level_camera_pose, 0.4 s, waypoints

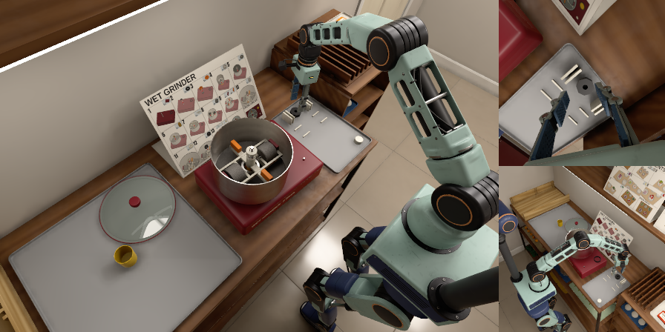R 222 838 845, 0 100 -2, -32 2 95, 57. Base. Camera 926, 3 84 54, 100 -4 0
R555710461500600498468502595057 B500500500

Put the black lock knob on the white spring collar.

R557712464500600499465501594057
